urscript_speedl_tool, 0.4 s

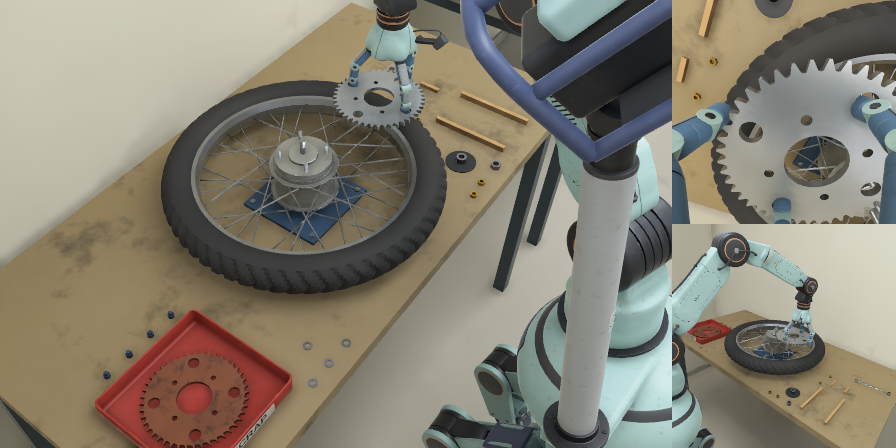R 99 891 1134, 1 100 0, -64 1 -77, 113, tips 0 -58 148, 59 33 147, -60 32 147. Base. Camera 1083, -1 75 66, 100 1 0

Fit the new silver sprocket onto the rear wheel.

speedl(in_tool([-0.072, 0.203, 0.007, 0.01, 0.00, -0.02]), a=5)
rq_move(79)
set_thumb([0.000, 0.000, 0.000])
set_index([0.000, 0.000, 0.000])
set_middle([0.000, 0.000, 0.000])
set_base([0.000, 0.000, 0.000])
